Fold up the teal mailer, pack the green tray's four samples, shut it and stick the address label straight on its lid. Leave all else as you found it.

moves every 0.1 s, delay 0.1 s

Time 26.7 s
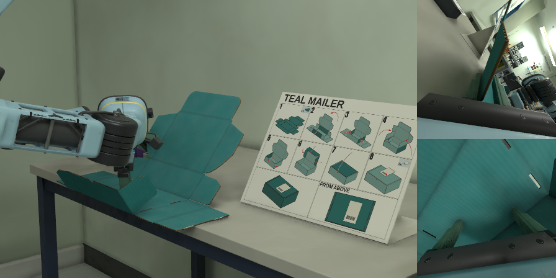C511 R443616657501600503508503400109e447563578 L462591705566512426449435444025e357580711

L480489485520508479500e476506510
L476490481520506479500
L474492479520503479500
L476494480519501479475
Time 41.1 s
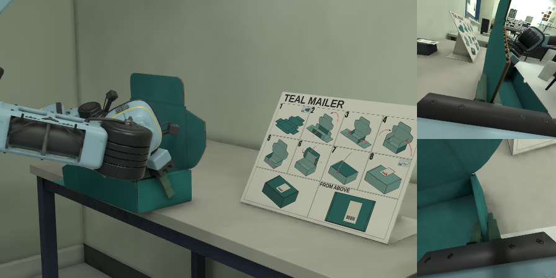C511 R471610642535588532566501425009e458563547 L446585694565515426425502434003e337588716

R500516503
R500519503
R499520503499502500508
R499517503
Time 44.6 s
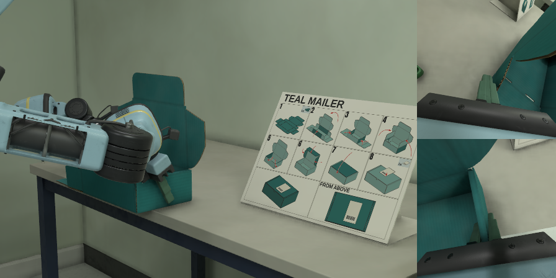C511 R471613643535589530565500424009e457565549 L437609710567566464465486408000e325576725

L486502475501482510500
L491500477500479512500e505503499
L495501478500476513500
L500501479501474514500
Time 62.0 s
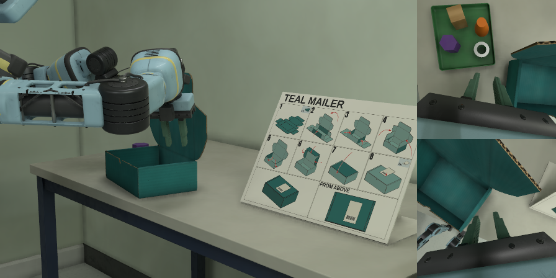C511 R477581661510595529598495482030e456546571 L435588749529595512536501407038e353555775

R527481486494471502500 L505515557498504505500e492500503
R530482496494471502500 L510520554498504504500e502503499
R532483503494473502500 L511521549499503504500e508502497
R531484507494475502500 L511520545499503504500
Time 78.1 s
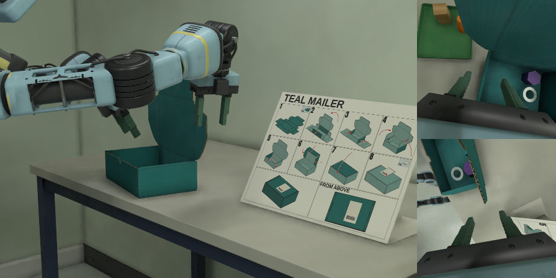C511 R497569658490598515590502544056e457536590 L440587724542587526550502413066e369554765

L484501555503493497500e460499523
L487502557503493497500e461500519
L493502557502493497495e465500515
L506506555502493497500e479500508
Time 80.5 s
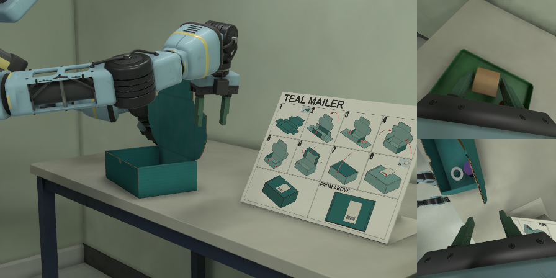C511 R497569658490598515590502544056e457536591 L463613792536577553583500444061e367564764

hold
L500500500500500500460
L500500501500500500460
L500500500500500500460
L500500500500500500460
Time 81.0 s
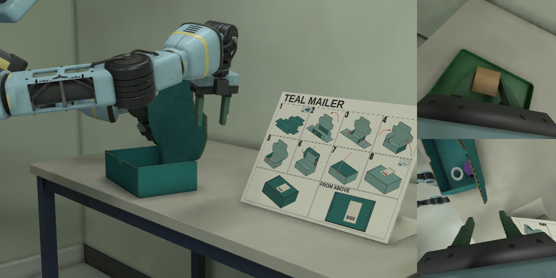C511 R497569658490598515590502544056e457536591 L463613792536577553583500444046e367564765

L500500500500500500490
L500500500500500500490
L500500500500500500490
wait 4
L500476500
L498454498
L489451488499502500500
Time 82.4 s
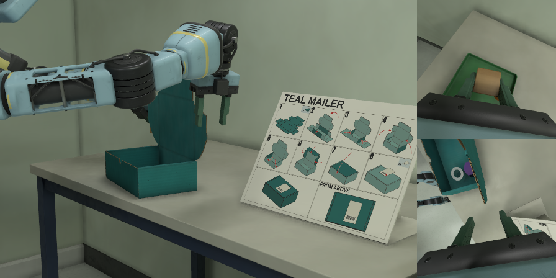C511 R497569658490598515590502544056e457536591 L456593783539577550579500439045e359556771

L464493457498508502500e476499511
L465493456497508503500e482498508
L468493454497508503500e490497504
L481494450498509503500e503498499
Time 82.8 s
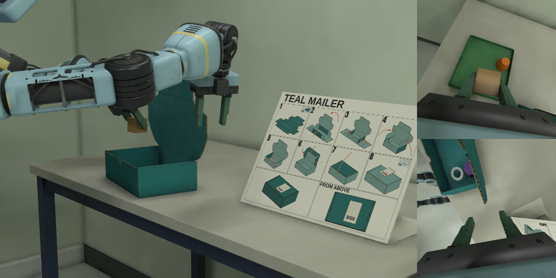C511 R497569658490598515590502544056e457536591 L440589765542580543571501429045e349555776

L494497446498509503500e518500493
L507498444498508503500e532500486
L515498445498508503500e538501481
L523499448498509502500e540501477
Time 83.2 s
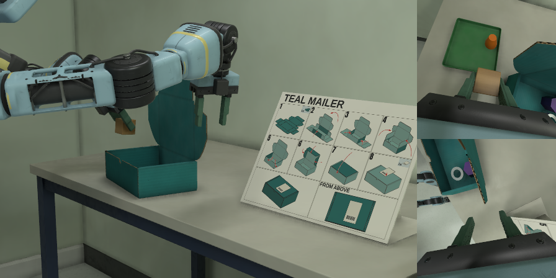C511 R497569658490598515590502544056e457536591 L436587743544583535561501421045e355555774

L529501452497509502500e539501474
L533501454498508502500e538498472
L534503456498508501500
L532516464498507501500
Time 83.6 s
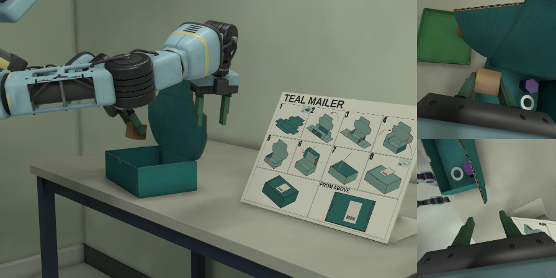C511 R497569658490598515590502544056e457536591 L447587721544585527551501414045e372555762

L528530475499506501500
L520544489
L511550500e499523494
L505543504e495519499
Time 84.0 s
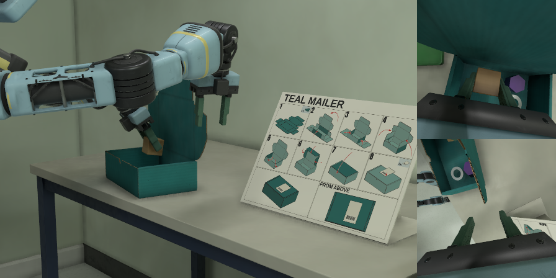C511 R497569658490598515590502544056e457536591 L459599710545587522544500410045e381560752

L502530503500500500515e496513499
L500516501
hold
L500501501
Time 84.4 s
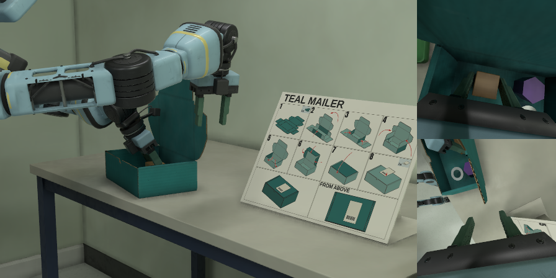C511 R497569658490598515590502544056e457536591 L461612710545587522544500410060e380566751

L500500501
hold
hold
L497476499500504499500
L494452498500509498500
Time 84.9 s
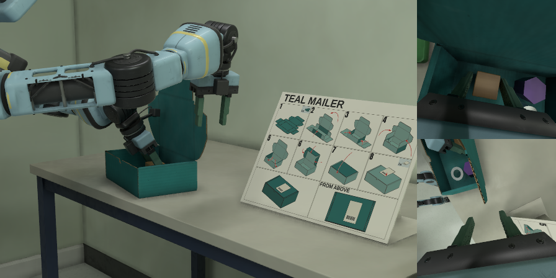C511 R497569658490598515590502544056e457536591 L461612711545587522544500410060e380566751

L489443503500512497500e490472520
L483451511500512497500
L475469526500512497500
L467487539500511498500
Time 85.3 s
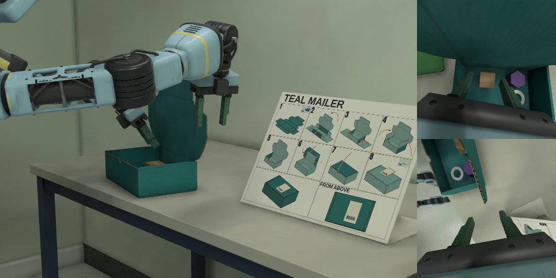C511 R497569658490598515590502544056e457536591 L456591712551585515529499404060e375557759

L463497546500511498500
L464499546500511497500e437497533
L469500549500510497500e438494526
L475501552500510498507e440495520
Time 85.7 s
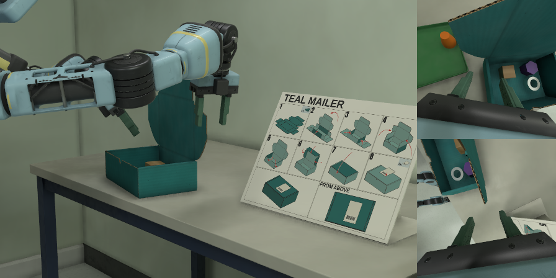C511 R497569658490598515590502544056e457536591 L441588730556582506513498401060e352556775

L486503554500511498500e452497512
L500505554501512498500e469498506
L522509545501512497500e497502500
L540512533501511497500
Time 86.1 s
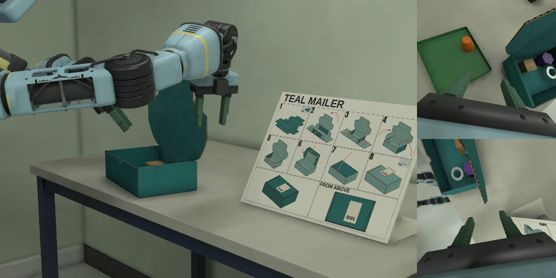C511 R497569658490598515590502544056e457536591 L435589753559580496496498400067e331554781

L551515524501511497500
L553515520500511497500
L550514518501510498500
L546512516501508498500
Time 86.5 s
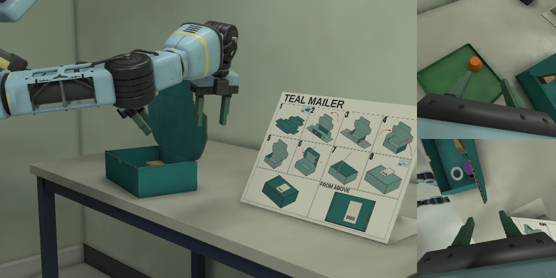C511 R497569658490598515590502544056e457536590 L455595765561578486479498402067e344558777

L533508511501506498500
L515505504
hold
hold
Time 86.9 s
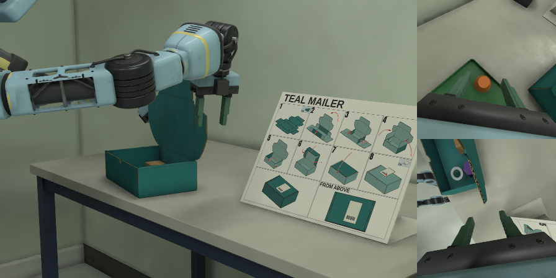C511 R497569658490598515590502544056e457536591 L469599770561576481470500405067e358560771

L500502500
L500516501
L499530502e499510498
L499534502
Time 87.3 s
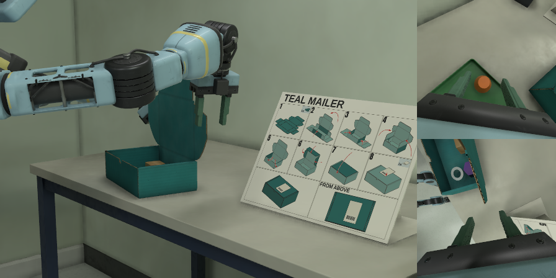C511 R497569658490598515590502544056e457536591 L469601770562576481471500404067e358562771

L500529501
L500517499
L500506499
hold
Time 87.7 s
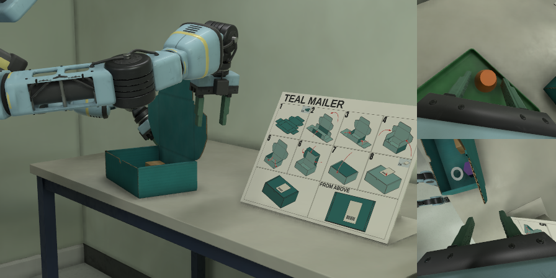C511 R497569658490598515590502544056e457536591 L468613771562576481471500404067e358566769

L500500500500500500460
L500500500500500500460
L500500500500500500460
L500500500500500500460
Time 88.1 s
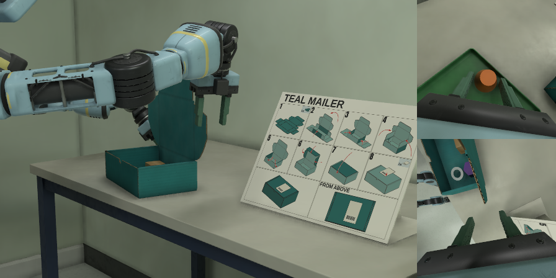C511 R497569658490598515590502544056e457536591 L468613771562576481471500404050e358566769

L500500500500500500490
L500500500500500500490
L500500500500500500490
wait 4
L500476500
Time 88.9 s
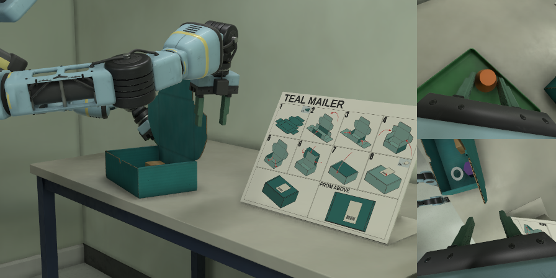C511 R497569658490598515590502544056e457536591 L468613771562576481471500404048e358566769

L498453499
L484449494500497501500
L468464487499493502500e468479520
L456476483499490503500e459485520
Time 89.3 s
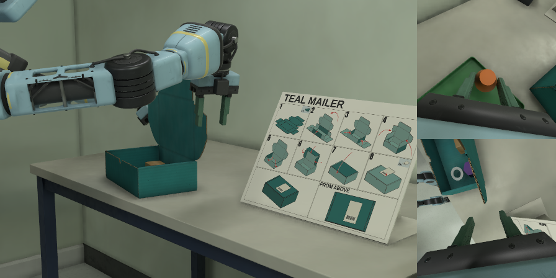C511 R497569658490598515590502544056e457536591 L466598770562577482472500404048e355560773

L449485479499489503500e455489517
L447489477499489503500
L450490474499488504500
L464492464499487504500
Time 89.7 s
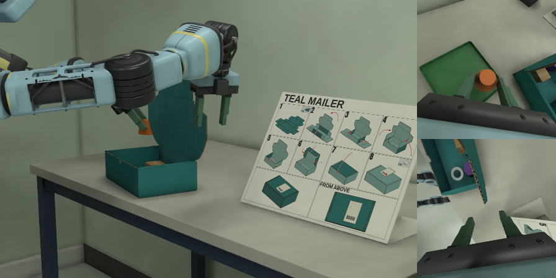C511 R497569658490598515590502544056e457536591 L445590762561579492488499401048e336555780

L482494453499487504500
L498497445499488504500
L508498442500488504500e550499487
L512499442500488504500e556498482
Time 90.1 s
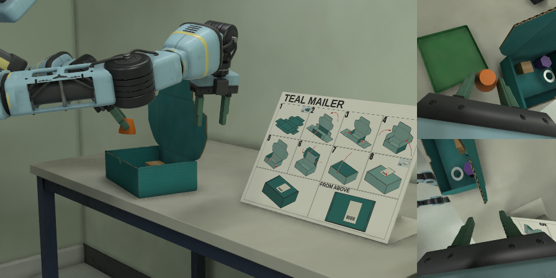C511 R497569658490598515590502544056e457536591 L435587743557582503508498400048e338554780

L511500442500488503500e559499475
L510502442499488503500
L509504443499489503500
L510514451500490503500
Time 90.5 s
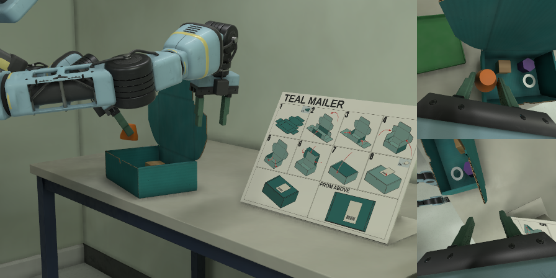C511 R497569658490598515590502544056e457536591 L440587718551585513526499403048e363554770

L512527462500492502500
L511542480500495501500e516519480
L509549496e501522492
L506543503e495520499
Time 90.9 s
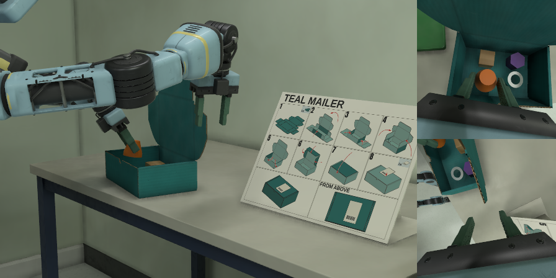C511 R497569658490598515590502544056e457536591 L444598702546587519537500407048e378559756

L502532503499501500516
L501516501
L500505500500500500500
hold
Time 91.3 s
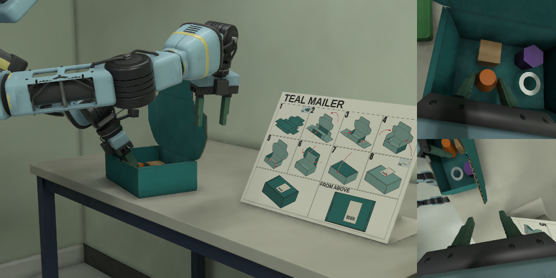C511 R497569658490598515590502544056e457536591 L446612703546587518537500407048e376566756

hold
hold
hold
hold
L498477500501511503500
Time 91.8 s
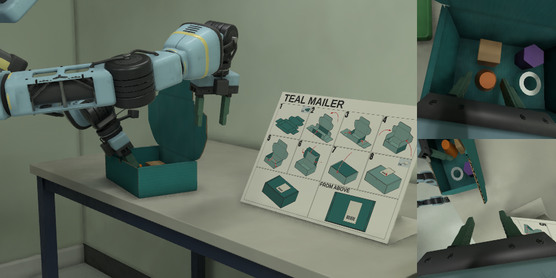C511 R497569658490598515590502544056e457536591 L446612703546587518537500407064e376566756

L496455500502523506500
L494447504502528506500e492463517
L493454511502528507500
L490464525502528507500
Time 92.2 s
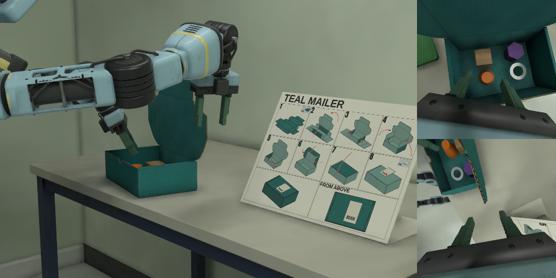C511 R497569658490598515590502544056e457536591 L444595704544590506506504400064e374556760

L488474539502528507500
L486481547503527507500
L486482549503527507500
L488483550502528507500
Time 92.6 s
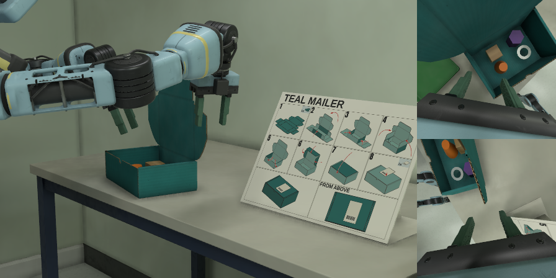C511 R497569658490598515590502544056e457536591 L439584721534594493465506406064e363548770

L493483549502528507492
L507484544503528507500
L522483539504528507500e522482488
L529485532503525507500
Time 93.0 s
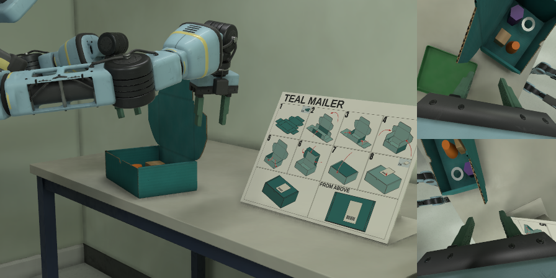C511 R497569658490598515590502544056e457536591 L439576741519597484430502429056e357545774

L529487526503521506500
L525490521503517504500
L515494512502510502500
hold
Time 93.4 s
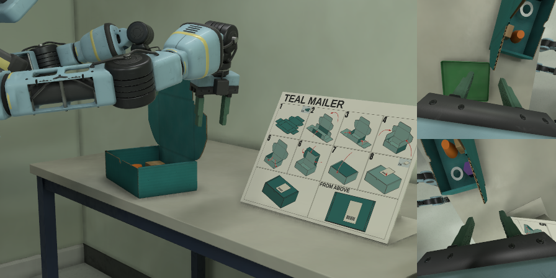C511 R497569658490598515590502544056e457536591 L450571751507598483412498452056e371538764

hold
hold
hold
hold
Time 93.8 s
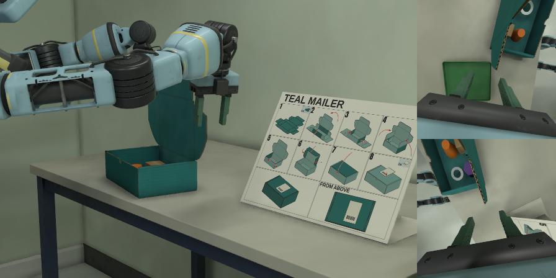C511 R497569658490598515590502544056e457536591 L451571751507598483412498453056e373537763

L500501499
hold
hold
R497500516500498500500 L506500488
R493500532500496500500 L512500475
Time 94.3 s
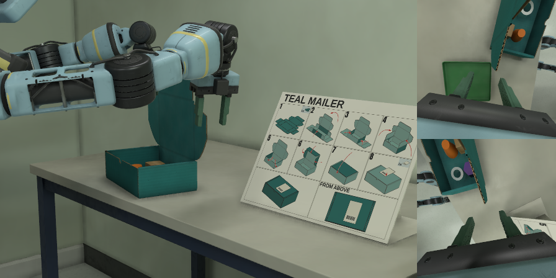C511 R497569658490598515590502544056e457536591 L451571751507598484412498453056e373537763

R488500538 L515500470
R485500533500499499460 L514500473500500500460
R489499520500500499460 L509500483500500500460
R496500507500500500460 L503500494500500500460
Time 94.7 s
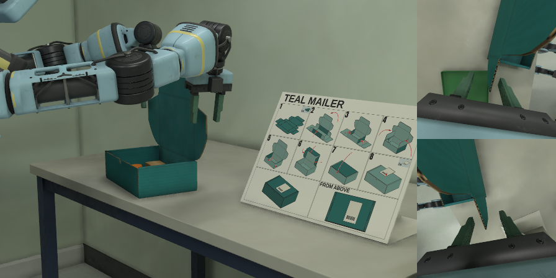C511 R492569672490598515588502548051e455535603 L456571740507598483412498453048e379537757

R500500500501500500464 L500500500500500500467
hold
R500500500500500500500
R500500500500502500500 L500500500500498499500
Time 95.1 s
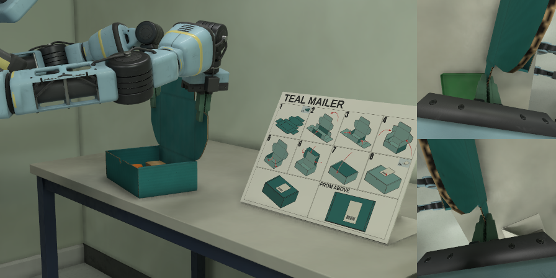C511 R491569674490598515588501548002e455535603 L457571738506598483412498453003e380537756

R496500499500510499500 L497500498501490499500
R492500497501519499500e504501480 L493500495501480498500e486499513
R490500496501524498500 L492500493501476497500
R489500497501525498500 L492501492500476497500
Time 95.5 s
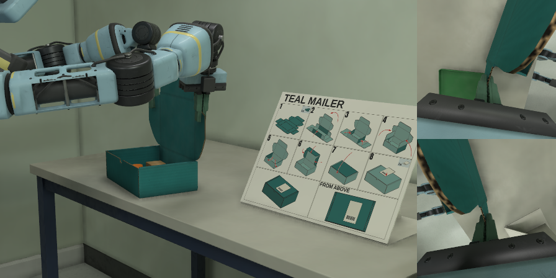C511 R490569673494598517594500535002e456536599 L455571738510598486420500440002e377537759

R489501498502525499500 L493501492500476497500
R489501498502525499500 L493501491500475497500
R489501499503524498500 L493501491500475496500
R488501500503524498500e500498487 L493502490500476495500
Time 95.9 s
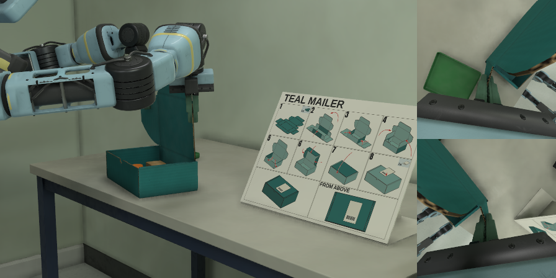C511 R485569672504598520600496498002e457537591 L452571734519598493446504416002e372538764

R488502500504524498500 L494502490500476495500
R488502501504525498500 L494502490499476495500
R488503501505524497500 L494503490499477494500
R488503502506523497500 L494504489499477492500
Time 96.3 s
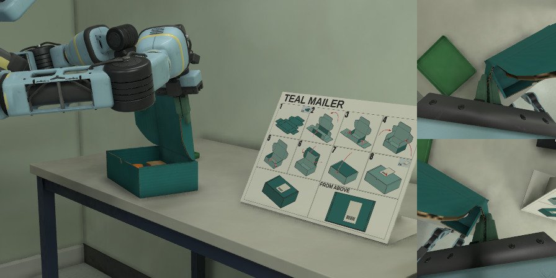C511 R480570671516596522592493463002e457537585 L449572731527596501480507402002e369538766

R488503502507523497500 L495504488499477492500
R488504502507523497500 L495504488499477492500e499500501
R487505502508522496500e500501498 L495505488499478490500
R487505502510521495500 L495506488498479489500
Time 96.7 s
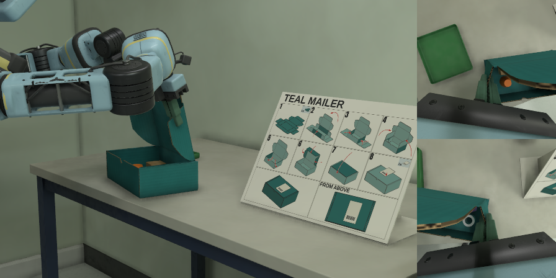C511 R475571672530592524573493432002e457539583 L446574726536592513517507402002e368539767

R487506502511521495500 L495507488498479488500
R488508502512520494500 L495509489499481487500
R488510500512514490500 L492511489502486485500
R487513497512508486500 L490514490505491482500
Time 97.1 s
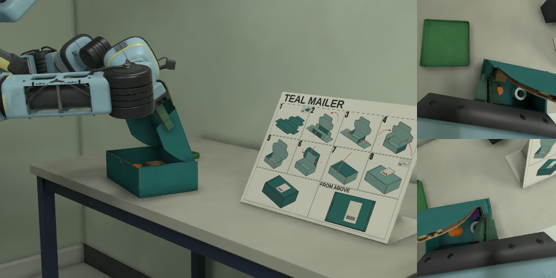C511 R470574672547585526548501412002e457541582 L444576722547585524547500412002e369542766

R486517495512504483500 L489518491508496480500
R487519494511501480500e499519493 L488521492511499480500e498518501
R488521495511500479500e498521495 L489523493512500479500e501520498
R489522496511500479500e497526499 L490524494512500479500e504524495
